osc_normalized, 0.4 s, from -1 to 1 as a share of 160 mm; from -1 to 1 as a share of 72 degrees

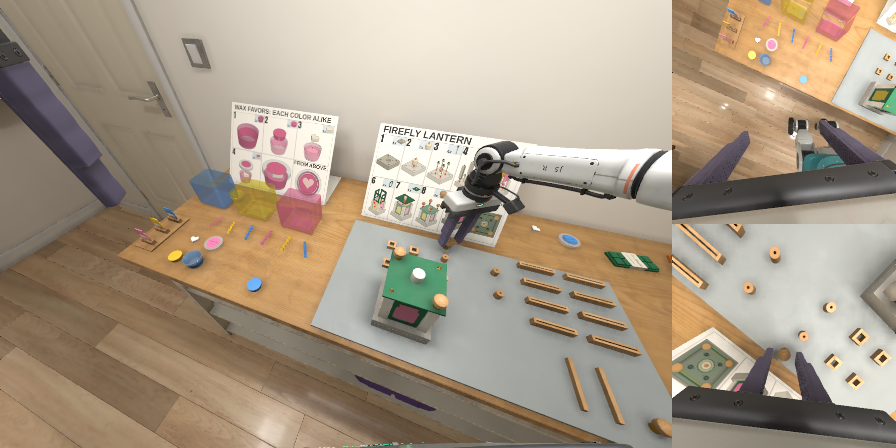R 558 -350 48, -1 0 -100, -18 98 0, 42. L 331 290 403, 0 0 -100, 18 -98 0, 128. Base. Camera 151 -3 543, 70 -3 -72, -4 -100 0

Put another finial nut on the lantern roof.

[0.002, 0.002, -0.090, 0.000, -0.005, 0.000, 0.35, 0.000, 0.000, 0.000, 0.000, 0.000, 0.000, -1.00, 0.000, 0.000, 0.000]
